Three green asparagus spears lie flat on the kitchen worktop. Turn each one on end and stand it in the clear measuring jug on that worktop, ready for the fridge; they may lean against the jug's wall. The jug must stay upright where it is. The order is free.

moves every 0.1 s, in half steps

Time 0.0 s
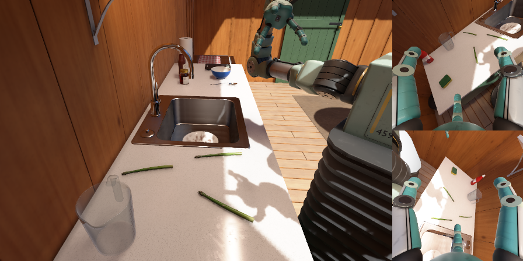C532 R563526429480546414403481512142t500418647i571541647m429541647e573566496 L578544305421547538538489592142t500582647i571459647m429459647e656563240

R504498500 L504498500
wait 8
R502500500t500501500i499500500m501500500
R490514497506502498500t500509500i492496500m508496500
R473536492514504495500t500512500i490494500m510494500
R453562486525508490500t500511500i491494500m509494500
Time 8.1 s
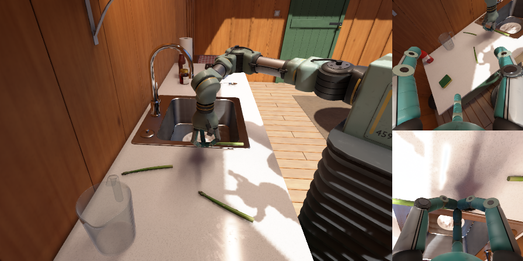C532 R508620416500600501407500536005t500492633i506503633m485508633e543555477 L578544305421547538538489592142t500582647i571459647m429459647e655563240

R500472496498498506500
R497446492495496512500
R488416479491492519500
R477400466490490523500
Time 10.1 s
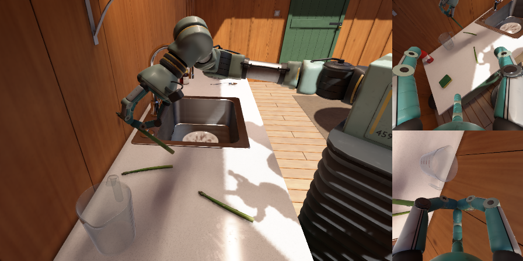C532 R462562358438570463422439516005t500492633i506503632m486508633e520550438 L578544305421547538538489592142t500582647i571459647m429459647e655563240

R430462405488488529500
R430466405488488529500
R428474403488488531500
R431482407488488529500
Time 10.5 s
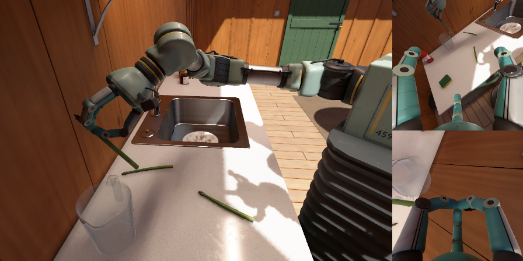C532 R447555338430553453434426516005t500492633i506503632m486508633e517552424 L578544305421547538538489592142t500582647i571459647m429459647e655562240

R444498424490490525500
R462508447491494519500
R482512473
R495504490496498506500t500503498i496498497m505497497
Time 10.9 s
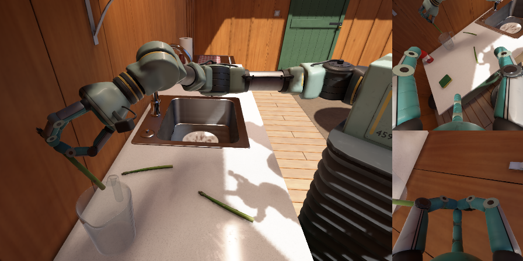C532 R438555326426542447443420516005t500492633i506503632m486508633e516556414 L578544305421547538538489592142t500582647i571459647m429459647e655562240

Ri497498498m504498498
hold
hold
hold
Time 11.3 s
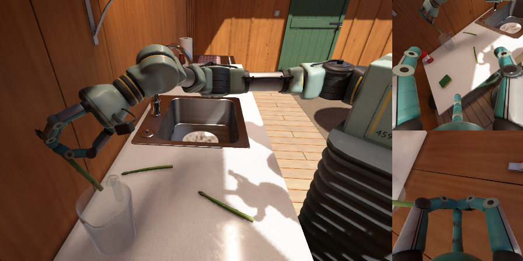C532 R438555326426541446444419517005t500492633i506503633m486508633e516557414 L579544305421547538538489592142t500582647i571459647m429459647e655562240

hold
hold
hold
hold
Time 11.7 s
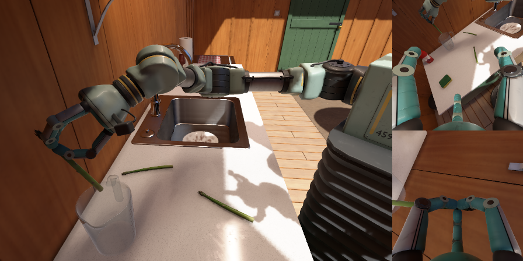C532 R438556326426541446443419517005t500492633i506503633m486508633e516557414 L579544305421547538538489592142t500582647i571459647m429459647e655562240

R502522506
R501550508
R501578510
R499590510502500498500
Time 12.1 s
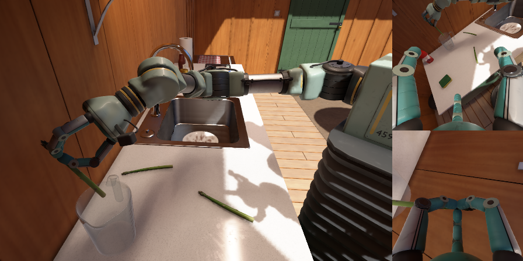C532 R437563327426541447443419517005t500492633i506503633m486508633e516561416 L579544305421547538538489592142t500582647i571459647m429459647e655562240

R501598510
R501598512
R503592510e508558503
R503582508
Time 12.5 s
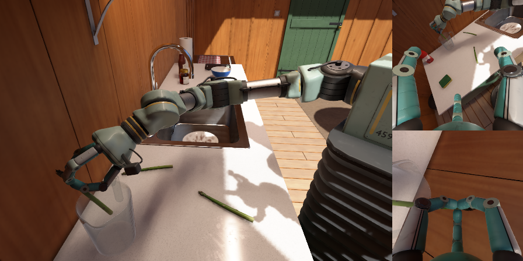C532 R437582329426542447443420516005t500492633i506503633m486508633e517570419 L579544305421547538538489592142t500582647i571459647m429459647e655563240

R502568504
R502552502
R502536502
R504524502
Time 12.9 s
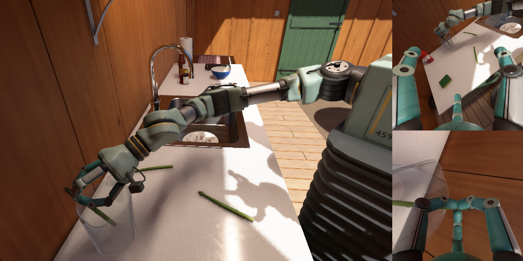C532 R437593329427542447443420516005t500492633i506503633m486508633e519577420 L578544305421547538538489592142t500582647i571459647m429459647e655562240

R504512502
hold
hold
hold
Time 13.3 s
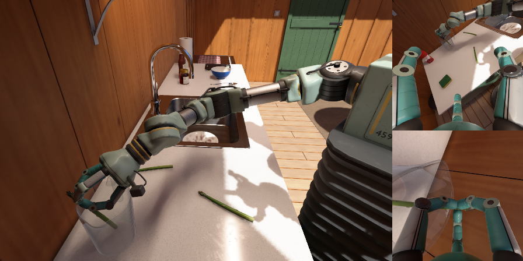C532 R437595330426542447443420516005t500492633i506503633m486508633e519578420 L579544305421547538538489592142t500582647i571459647m429459647e655563240

hold
Rt500500499i500500499m503499499
Rt500494499i505504499m500500499
Rt500490500i509506500m499501500
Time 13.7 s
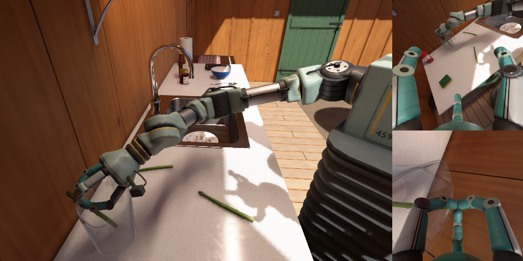C532 R437595330426542447443420516007t500490633i508503632m486508633e519578420 L579544305421547538538489592142t500582647i571459647m429459647e655563240

Rt500490500i509506500m498501500
Rt500494500
Rt500498500i503502500
hold
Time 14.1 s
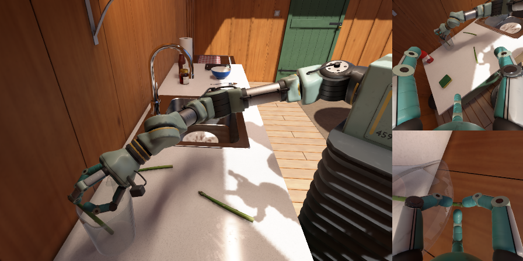C532 R437595330426542447443420516021t500481632i516509632m484509633e519578420 L579544305421547538538489592142t500582647i571459647m429459647e655563240

Rt500499500i501501500m499501500
R506488504
R513480509t500496500i503502500m496502500
R523464516t500495500i505503500m495503500
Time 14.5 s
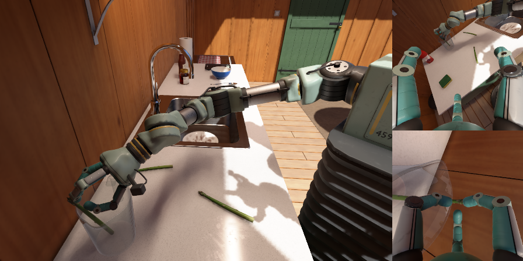C532 R437594330426542447443420516024t500479633i517510632m483510633e519577421 L578544305421547538538489592142t500582647i571459647m429459647e655563240

R532452522
R540436527
R543432531
R534448523
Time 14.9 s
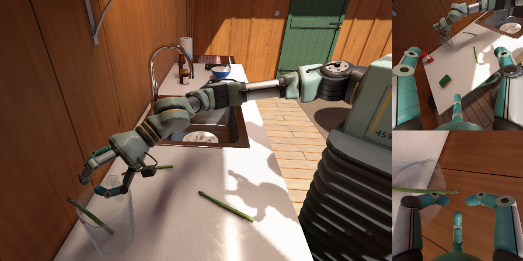C532 R443584335426542447443420516033t500475632i522513632m479512633e519572428 L579544305421547538538489592142t500582647i571459647m429459647e655563240

hold
hold
hold
hold
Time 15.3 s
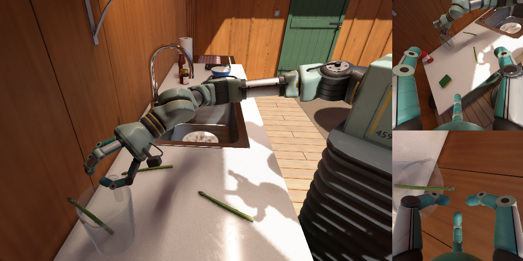C532 R445581336426542447443420516034t500475632i522513632m479512633e519571429 L578544305421547538538489592142t500582647i571459647m429459647e655563240

R501502516504502494500
R501508536507506485500
R499516560512510477500
R498522574516512471500
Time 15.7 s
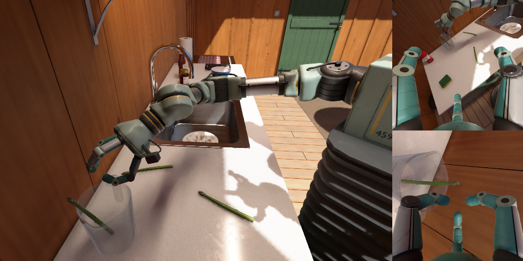C532 R445583341428549451437424515034t500475632i522513632m479512633e519569432 L579544305421547538538489592142t500582647i571459647m429459647e655563240

R496526583517514467500
R497528585517514465500
R496530583517514465500
R496530583519514466500
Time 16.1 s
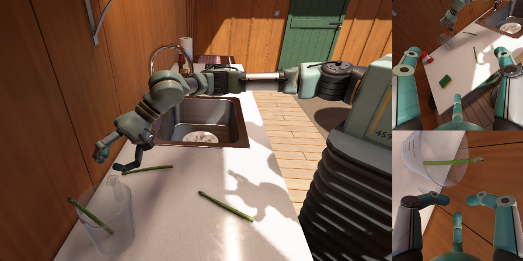C532 R444589357437568463423437514034t500475632i522513632m479512633e520564436 L578544305421547538538489592142t500582647i571459647m429459647e655563240

R496532583519514466500
R496532583519514466500
R496534583517514465500
R496538581517514465500
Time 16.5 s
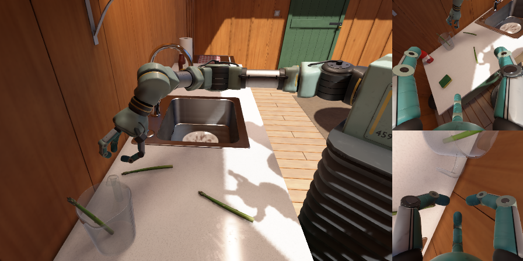C532 R443597372451584477413454514034t500475632i522513632m479512633e520560437 L578544305421547538538489592142t500582647i571459647m429459647e655563240

R496540579519514464500
R496542577519514466500
R496548573519514466500
R497552566517514467500
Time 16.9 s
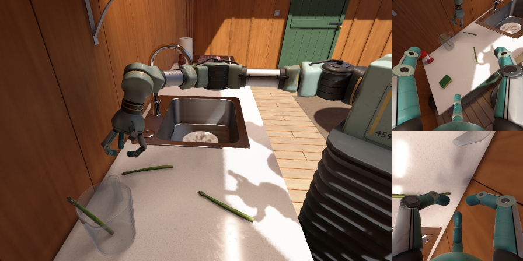C532 R443606387470595490406472518034t500475632i522513632m479512633e518558433 L578544305421547538538489592142t500582647i571459647m429459647e655563240

R500548548516512473500
R500538530513508481500
R503522512507504489500
hold
